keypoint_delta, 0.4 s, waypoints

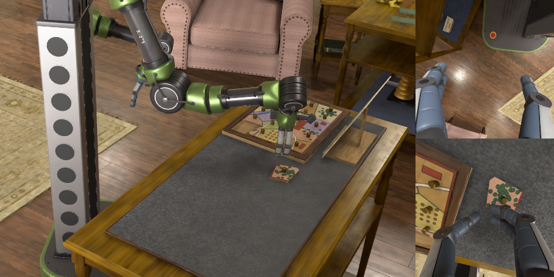R 277 964 1544, 0 100 1, -4 1 -100, 15, tips 0 -17 145, 12 15 146, -12 16 146. L -140 1087 2023, 16 99 -1, -99 16 4, 126, tips 0 75 145, 12 -74 147, -12 -74 147. Base. Camera 1826, 3 52 85, 100 -6 0

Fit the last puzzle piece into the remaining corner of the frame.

R509514460501499497500499497t500500500i500500500m500499500 L500500500 B500500500
